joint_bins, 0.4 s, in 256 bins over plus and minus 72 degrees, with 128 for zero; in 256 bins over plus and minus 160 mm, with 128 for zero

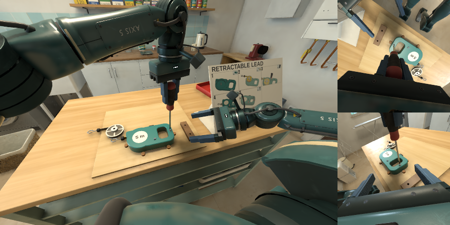R joints 72 108 -86 141 -35 24 -68, 338 -225 107, 51 77 -39, 83 -56 -1, 110. L joints 113 -17 -85 55 -71 101 -94, 410 -161 198, 0 0 -100, -20 98 0, 29. Torso joints 305. Base. Camera 109 -33 395, 73 -30 -62, -38 -93 0

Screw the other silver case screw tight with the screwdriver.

128 128 128 128 128 128 128 255 132 129 121 129 136 124 212 1 128 128 128 128
